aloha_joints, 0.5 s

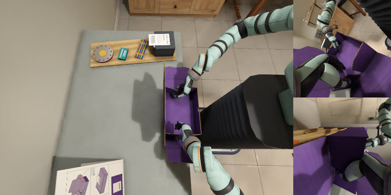R joints 17 38 -38 110 47 -44 -46, 451 -111 824, 71 -1 -70, 1 100 0, 0, tips 14 39 100, 18 48 104, 3 47 103. L joints 37 44 -43 105 86 -68 -28, 449 103 865, 28 0 -96, 0 100 0, 27, tips 12 -20 105, 17 -59 105, 4 -59 105. Torso joints 285. Base. Camera 592 174 1533, 1 -33 -94, -100 -2 0
[0.654, 0.766, -0.758, 1.839, 1.499, -1.183, -0.482, 0.33, 0.012, -0.020, 0.105, 0.017, -0.059, 0.105, 0.004, -0.059, 0.105, 0.292, 0.664, -0.668, 1.929, 0.817, -0.764, -0.807, 0.00, 0.014, 0.039, 0.100, 0.018, 0.048, 0.104, 0.003, 0.047, 0.103, 0.285, 0.000, 0.000, 0.000]

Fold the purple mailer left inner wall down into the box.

[0.552, 0.964, -0.710, 2.142, 1.522, -1.192, -0.355, 0.41, 0.012, -0.016, 0.105, 0.017, -0.062, 0.105, 0.004, -0.062, 0.105, 0.283, 0.662, -0.670, 1.922, 0.802, -0.740, -0.825, 0.00, 0.017, 0.062, 0.086, 0.016, 0.028, 0.093, 0.004, 0.040, 0.099, 0.285, 0.000, 0.000, 0.000]
